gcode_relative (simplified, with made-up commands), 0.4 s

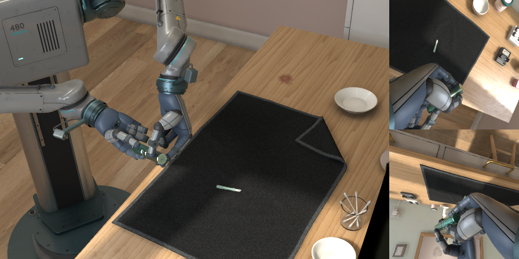R 591 98 136, 93 21 31, 17 52 -84, 15, tips 14 33 122, 24 63 122, 7 63 123, -8 29 64, -17 31 57. L 656 115 157, 37 -81 -45, -13 -53 84, 16, tips 16 -32 122, 24 -63 123, 6 -63 122, -8 -29 65, -17 -31 56. Camera 1524 -170 961, -71 30 -63, 43 90 -5

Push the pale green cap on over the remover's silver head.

T1 G91 G1 X0.0 Y0.0 Z0.0 A0.0 B0.0 C0.0 S0.0
T1 M100 (thumb) 0.9 -2.2 1.1
T1 M100 (index) -0.2 1.4 0.9
T2 G91 G1 X-3.3 Y-1.3 Z-1.2 A0.0 B0.0 C0.0 S1.2
